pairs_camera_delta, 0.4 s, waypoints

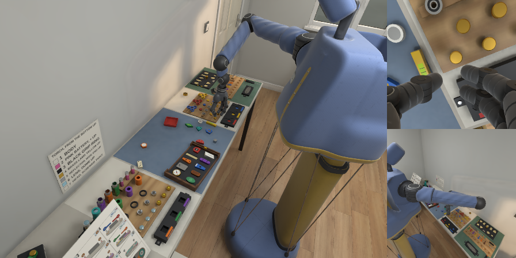R 166 -108 1735, -7 77 63, 78 -35 52, 23, tips 0 -24 177, 15 22 178, -15 22 179. Base. Camera 1901, 7 -77 -63

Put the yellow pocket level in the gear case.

position x=-34 y=+40 z=-23 rotation rx=+1.4 ry=-16.1 rz=-13.3 grip=-1 thumb thumb_x=+0 thumb_y=+0 thumb_z=+1 index index_x=+0 index_y=+0 index_z=+1 middle middle_x=+0 middle_y=+0 middle_z=+0 | base forward=+0 left=+0 turn_left=+0.0
